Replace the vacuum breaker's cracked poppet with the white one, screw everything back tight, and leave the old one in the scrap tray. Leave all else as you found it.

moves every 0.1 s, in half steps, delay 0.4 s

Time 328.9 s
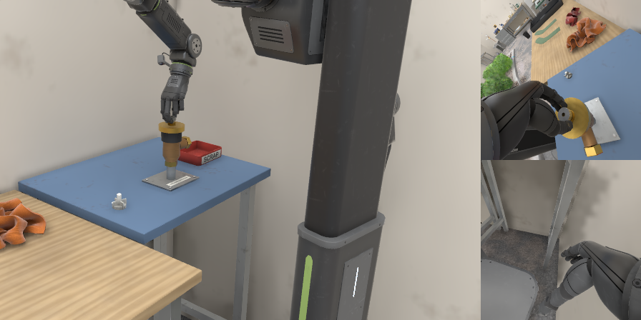C519 R573691600479593470443513581081t513490603i518589604m503590605r489590602l476588586e595576584 L458596603506598517529482594022t513478605i520445606m506443605r491467556l482467550e439505565

L500500500500448500500t501486497i499508498m499504498l500500498e496506495
L501500498501414498500m500504498r500500497
L501500498501382498500i499508498m500505498l501500498
L504500498501360498500t503488497r500500498l501500498e472518463
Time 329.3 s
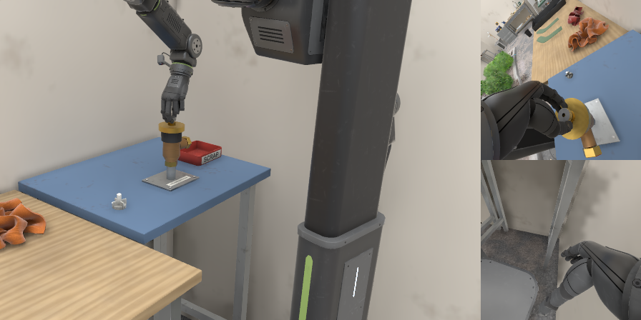C519 R573691600479593470443513581081t513490603i518589604m503590605r489590602l476588586e595576584 L458596603504598517526482595020t512479604i520446606m506446606r491467556l482467550e439505565

L503500500501346498500t504487497r500500498
L503500500501342498500r500500498l500500498e462506443
L502498501501338498500t504485496i498509497m500506498r500500498
L500500503501338498500t504484495i498510497r500500498l500500498e461492435
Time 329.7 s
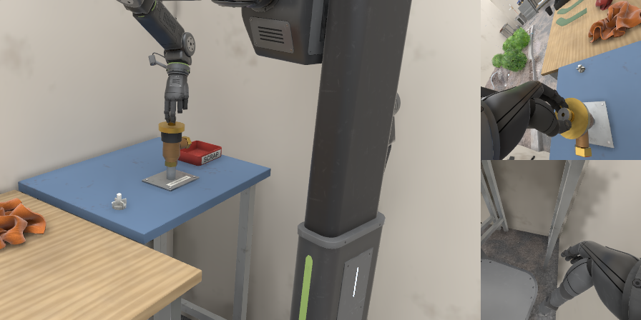C519 R573691600479593470443513581081t513490603i518589604m503590605r489590602l476588586e595576584 L458596603498598518489482598018t511477604i521447606m505446605r491467553l482467548e437507563

L499500502501338498500m500506497r500500498
L498500503501338498500r500499498l500499499
L496500502501338498500l500499499e467486427
L496500502502344497500e474490434
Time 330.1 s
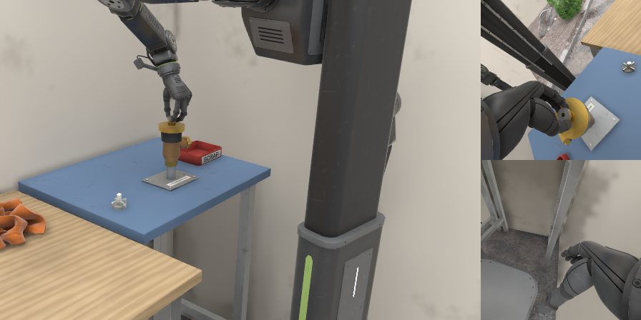C519 R573691600479593470443513581081t513490603i518589604m503590605r489590602l476588586e596576584 L458596603485598511421481558017t511477605i521447606m505446605r492467551l482467545e432509555

L496498502504356498500e481480452
L497498500504366498500e484496454
L498500499504370498500t505485496i497512496m500507498r500499499l500499499e486540441
L497500500504366498500
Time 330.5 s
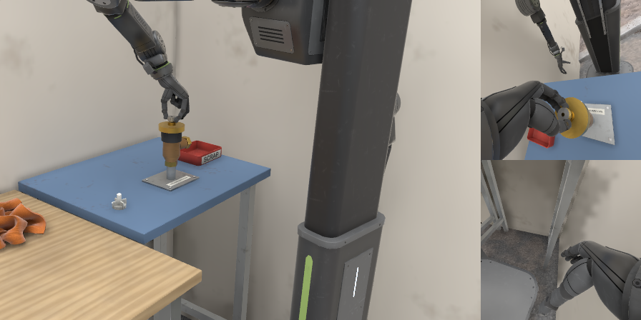C519 R573691600479593470443513581081t513490603i518589604m503590605r489590602l476588586e595576584 L458596603481598495405481477017t511476604i521447606m505445605r492466549l482466544e427506545

L496500499504358501500
L493498500506348502500
L491498499505340504500e514578491
L492498497505336504500t506485495m499508497r500499499e520566517
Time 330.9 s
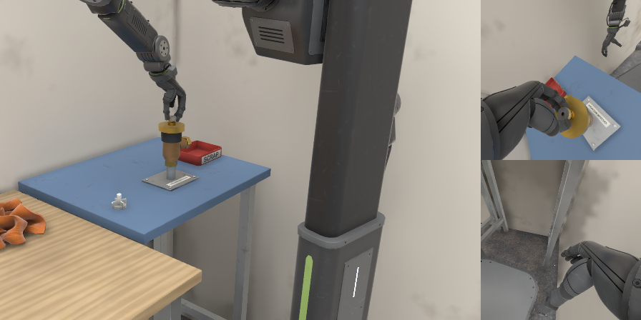C519 R573691600479593470443513581081t513490603i518589604m503590605r489590602l476588586e595576584 L458596603489598484446481418017t511476604i521447606m505445605r492466548l482466543e424506537

L494500495503336502500e523532556
L496500495503336502500e525486595
L496500495502338504500e533434632
L497498493499338504500e544402648
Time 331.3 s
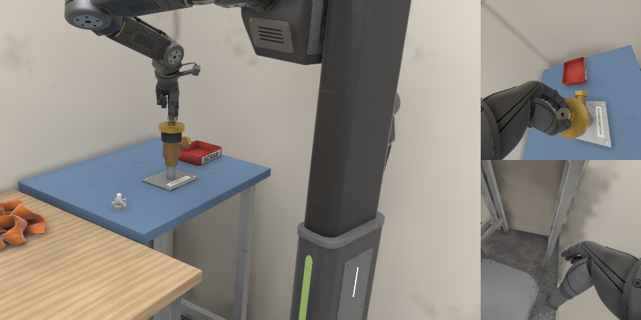C519 R573691600479593470443513581081t513490603i518589604m503590605r489590602l476588586e595576584 L458596603504598481518481404017t512475604i521447606m506445605r492465547l482465543e424519529

L497498493498338506500e558398645
L497498493496338505500e563408624
L497498493498372506500e553438587
L498496496499418504500
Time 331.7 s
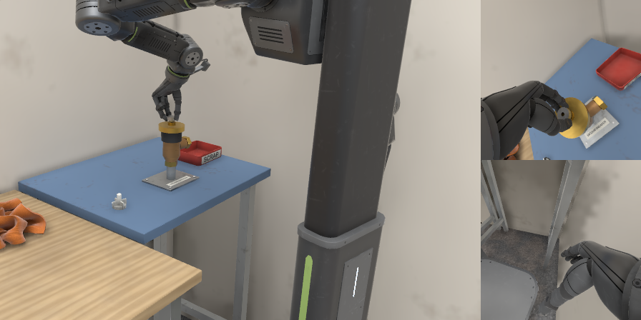C519 R573691600479593470443513581081t513490603i518589604m503590605r489590602l476588586e595576584 L458596603518598492586481452017t513475604i521447606m505446605r492464547l482465542e427520540

L498498496
Lt503485496i497512496m500506499
hold
hold
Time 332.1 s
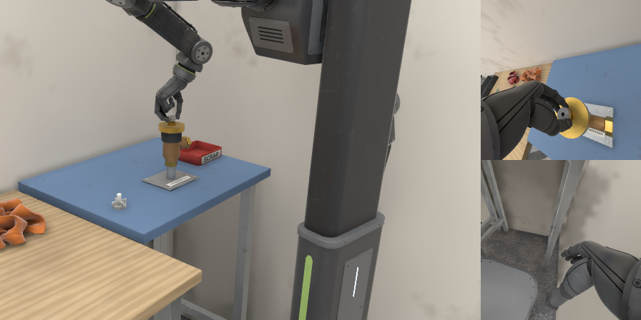C519 R573691600479593470443514581081t513490603i518589604m503590605r489590602l476588586e595576584 L458596603517598506593482531017t514476604i521447606m505446604r492464547l482465542e435506560

L500500497498502499500t502485496i498510497m500504498
L500500497498508499500t501493499i499505499m500502499
L498500499500526500500t500501500i500499500m500499500
L498500499500552500500m500499500
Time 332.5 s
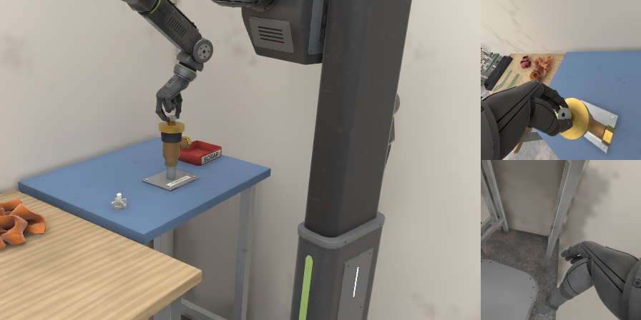C519 R573691600479593470443513581081t513490603i518589604m503590605r489590602l476588586e595576584 L458596603515599509587483547017t514477605i520447606m505447605r492464547l482465542e437504562

L499500502500590500500t500502500i500498500m500498500e494470491
L499500502500624500500t500502500i500498500m500498500
L500500500500648500500t500503500i500496500m500496500e468478455
L503500500500660500500t499504499i500494499m500496500r500500503l500501503e448514415
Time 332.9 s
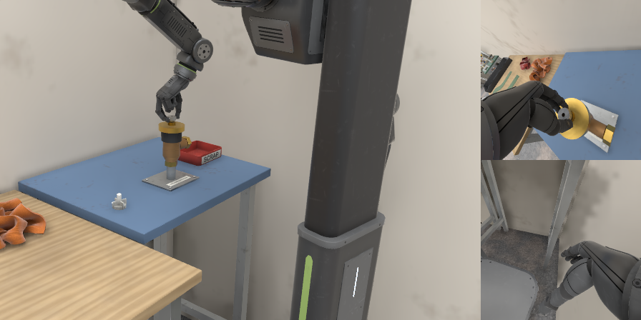C519 R573691600479593470443513581081t513490603i518589604m503590605r489590602l476588586e595576584 L458596603515599508589483543019t513478605i520447606m505446605r492464547l482465542e437504562

L503498500500664500500t499502499i500496499r500501503e435548384
L501498498502664501500t499500500r500502506l500502505e440556375
L498498499502664501500r500500504l500501502e451538386
L498498499502664501500r500500503l500500501e467518412
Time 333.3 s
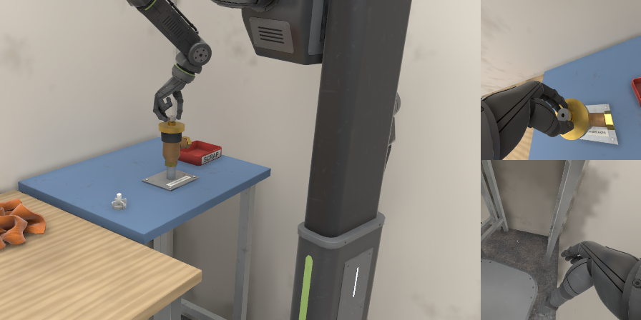C519 R573691600479593470443513581081t513490603i518589604m503590605r489590602l476588586e595576584 L458596603517599498598483489024t514480605i520444606m505443605r492464547l482465542e435500560

L500500500502664501500r500500502l501500501e480502442
L503500500503662500500l500500502e493466490
L502498501504644498500r500500502
L498496503506622499500m501500500l500500501e516442543
